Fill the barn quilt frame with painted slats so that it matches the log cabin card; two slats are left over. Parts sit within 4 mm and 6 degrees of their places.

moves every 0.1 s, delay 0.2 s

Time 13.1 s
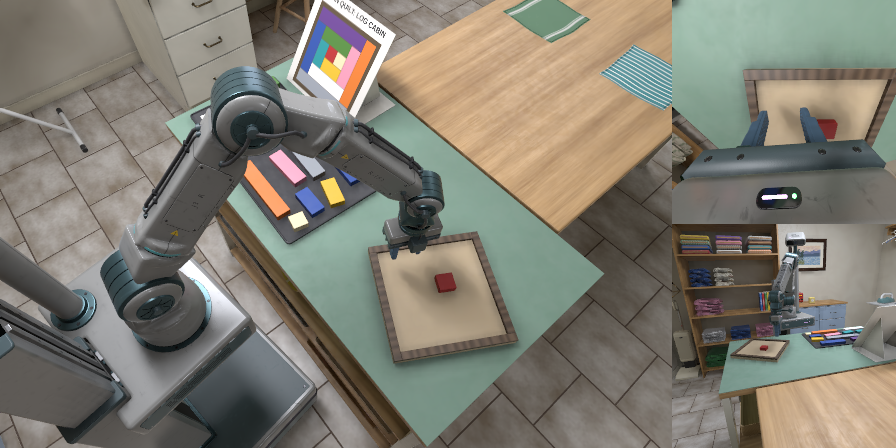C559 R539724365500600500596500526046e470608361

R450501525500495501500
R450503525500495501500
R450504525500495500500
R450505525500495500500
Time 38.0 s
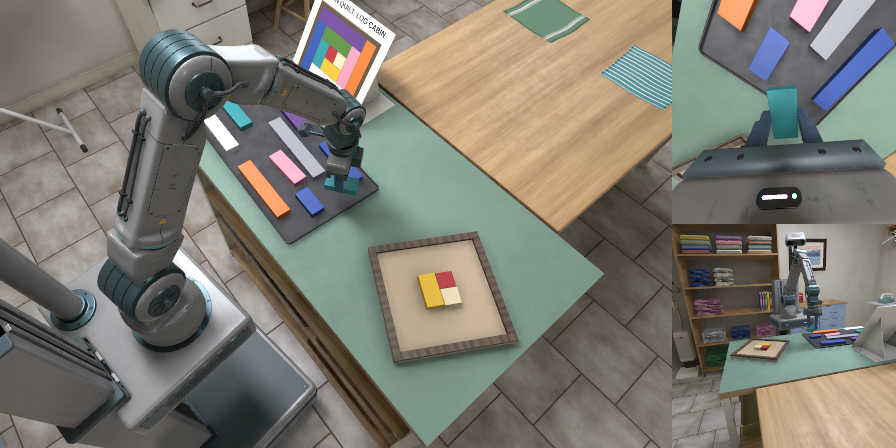C559 R514718404500600500520500598039e457604367

R541497464500490500500
R541498464500490500500
R541498464500489499500
R541498464500489499500
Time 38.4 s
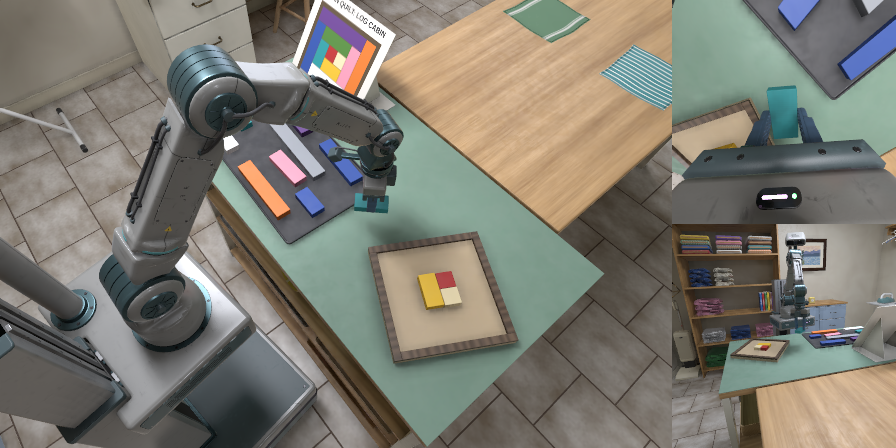C559 R531717389500600500505500600039e466606360

R541499464500490500500
R540499465500490500500
R538499466500491500500
R532499472499494499500
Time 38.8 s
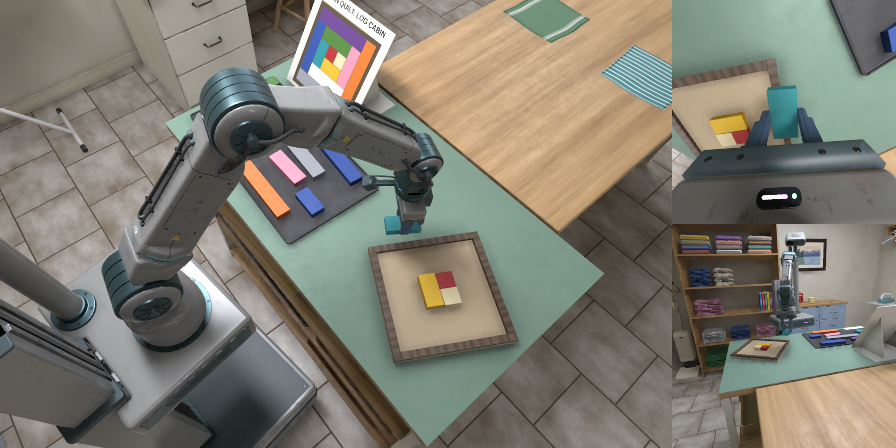C559 R548717374500600500489500599039e477610354

R523500479
R512500489
R504500497500500500500
hold
